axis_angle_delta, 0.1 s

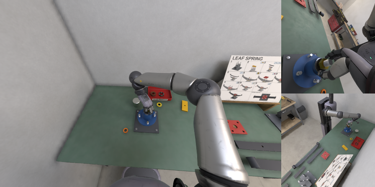R 434 -12 164, 0 0 -100, -78 -62 0, 42, tips 13 11 104, 20 67 105, 5 66 105, -8 34 55. Base. Head 4 49. Camera 130 5 646, 66 5 -75, 7 -100 0

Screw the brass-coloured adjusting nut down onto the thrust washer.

position: 0.0 0.0 0.0; rotation: 0.00 0.00 1.00 36.0; gripper: 4.3; thumb: 0.0 0.0 0.0; index: 0.0 0.0 0.0; middle: 0.0 0.1 0.0; ring: 0.0 0.0 0.0
base: 0.0 0.0 0.0
